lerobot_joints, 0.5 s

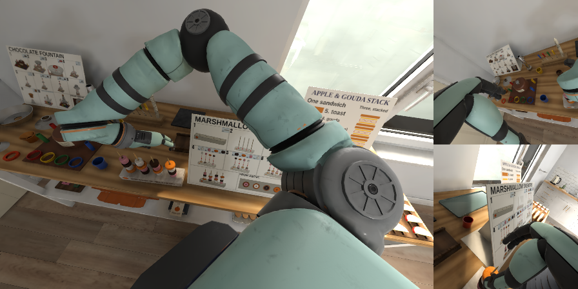R joints 115 28 -107 92 -113 126 -16, 438 -105 219, 26 -19 -95, -58 -82 0, 58, tips 12 3 105, 18 75 106, 4 74 105. L joints 136 74 -81 112 136 -107 103, 414 146 519, 0 0 -100, -100 0 0, 81, tips 13 10 103, 18 -89 104, 3 -90 105. Torso joints 264. Base. Head -39 47. Camera 108 -50 605, 46 -43 -78, -62 -78 7
{"right_j1.pos": 114.6, "right_j2.pos": 28.4, "right_j3.pos": -106.9, "right_j4.pos": 92.4, "right_j5.pos": -113.0, "right_j6.pos": 125.9, "right_j7.pos": -16.1, "right_grip.pos": 72, "right_thumb_x.pos": 12.2, "right_thumb_y.pos": 3.5, "right_thumb_z.pos": 104.8, "right_index_x.pos": 17.6, "right_index_y.pos": 74.5, "right_index_z.pos": 105.6, "right_middle_x.pos": 3.9, "right_middle_y.pos": 74.3, "right_middle_z.pos": 105.2, "left_j1.pos": 135.8, "left_j2.pos": 73.7, "left_j3.pos": -81.3, "left_j4.pos": 112.2, "left_j5.pos": 135.6, "left_j6.pos": -107.4, "left_j7.pos": 102.9, "left_grip.pos": 100, "left_thumb_x.pos": 12.7, "left_thumb_y.pos": 10.3, "left_thumb_z.pos": 103.3, "left_index_x.pos": 17.8, "left_index_y.pos": -89.1, "left_index_z.pos": 104.3, "left_middle_x.pos": 3.5, "left_middle_y.pos": -89.5, "left_middle_z.pos": 105.2, "t1.pos": 263.6, "forward.pos": 0.0, "left.pos": 0.0, "turn_left.pos": 0.0, "pan.pos": -38.7, "tilt.pos": 46.5}

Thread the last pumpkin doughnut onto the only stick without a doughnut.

{"right_j1.pos": 121.7, "right_j2.pos": 25.0, "right_j3.pos": -110.8, "right_j4.pos": 80.3, "right_j5.pos": -110.4, "right_j6.pos": 130.4, "right_j7.pos": -30.4, "right_grip.pos": 75, "right_thumb_x.pos": 12.3, "right_thumb_y.pos": 3.1, "right_thumb_z.pos": 104.7, "right_index_x.pos": 17.5, "right_index_y.pos": 75.5, "right_index_z.pos": 105.5, "right_middle_x.pos": 4.0, "right_middle_y.pos": 75.4, "right_middle_z.pos": 105.1, "left_j1.pos": 135.8, "left_j2.pos": 73.6, "left_j3.pos": -81.3, "left_j4.pos": 112.3, "left_j5.pos": 135.6, "left_j6.pos": -107.4, "left_j7.pos": 102.9, "left_grip.pos": 100, "left_thumb_x.pos": 12.7, "left_thumb_y.pos": 10.3, "left_thumb_z.pos": 103.3, "left_index_x.pos": 17.8, "left_index_y.pos": -89.1, "left_index_z.pos": 104.3, "left_middle_x.pos": 3.5, "left_middle_y.pos": -89.5, "left_middle_z.pos": 105.2, "t1.pos": 263.8, "forward.pos": 0.0, "left.pos": 0.0, "turn_left.pos": 0.0, "pan.pos": -38.8, "tilt.pos": 46.5}
